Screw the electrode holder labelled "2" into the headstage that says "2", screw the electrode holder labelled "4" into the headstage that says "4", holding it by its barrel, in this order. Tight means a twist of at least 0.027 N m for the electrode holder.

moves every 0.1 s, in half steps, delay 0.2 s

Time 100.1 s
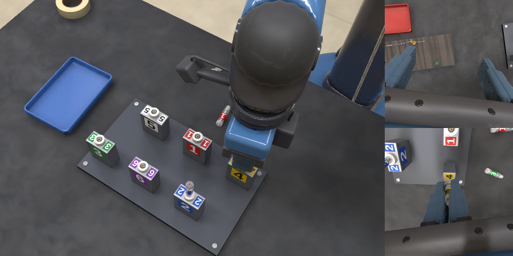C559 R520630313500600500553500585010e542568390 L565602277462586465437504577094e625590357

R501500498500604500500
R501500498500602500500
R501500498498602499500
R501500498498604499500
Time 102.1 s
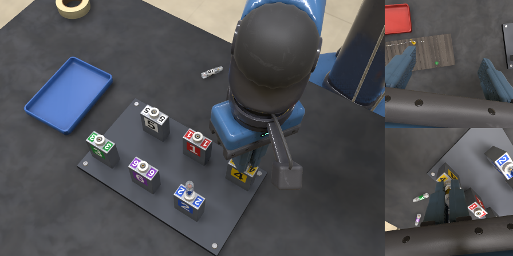C559 R520630313500600500402500481010e542567390 L565602277462586465437504577094e625590357

R500500500500508500500
hold
hold
R500500500500500500508
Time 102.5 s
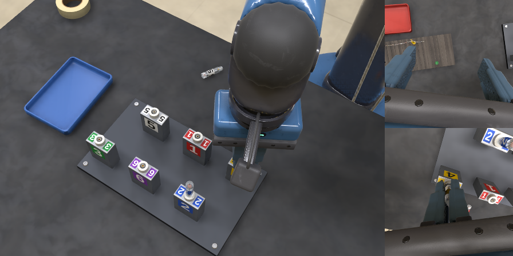C559 R520630313500600500400500507010e542567390 L565602277462586465437504577094e625590357

hold
hold
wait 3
R501500503500476500500
R501500503500434500500
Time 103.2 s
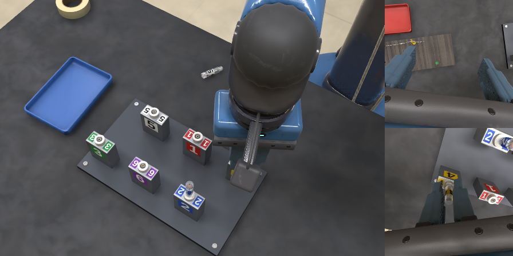C559 R520630313500600500400500507018e542567390 L565602277462586465437504577094e625590357

R500500500500406500500
R500498500500398500500
R500498500500396500500
R500500500500398500500
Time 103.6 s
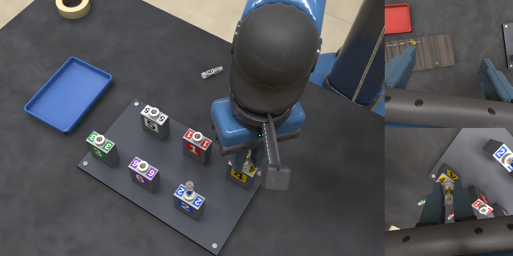C559 R520631313500600500410500456018e542567390 L565602277462586465437504577094e625590357

R500500500500398500500
R500498500500396500500
R500498500500396500500
R500500500500398500500
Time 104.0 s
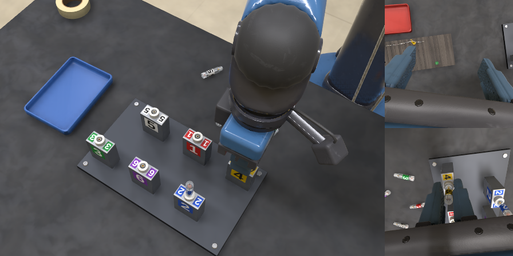C559 R520630313500600500469500405018e542567390 L565602277462586465437504577094e625590357

R500500500500398500500
R501500503500396500500
R501498503500396500500
R500498500500398500500
